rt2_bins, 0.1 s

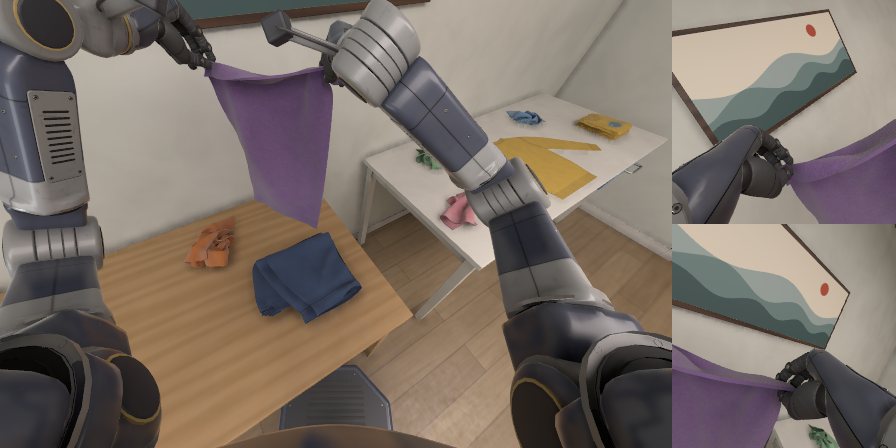R 595 14 1376, 58 27 -77, 82 -14 56, 0, tips 16 51 120, 27 57 126, 4 54 124, -13 50 122, -28 52 110. L 588 237 1405, 55 -18 -82, -83 -3 -55, 0, tips 18 -47 121, 23 -62 127, 3 -56 125, -13 -50 122, -28 -52 109. Base. Head 0 52. Camera 110 1 1543, 62 0 -79, 0 -100 0

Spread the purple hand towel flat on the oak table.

0 123 128 137 119 129 130 255 128 128 128 128 128 128 128 128 128 128 128 128 128 128 128 126 128 127 128 126 126 255 128 128 128 128 128 128 128 128 128 128 128 128 128 128 128 128 128 128 128 128
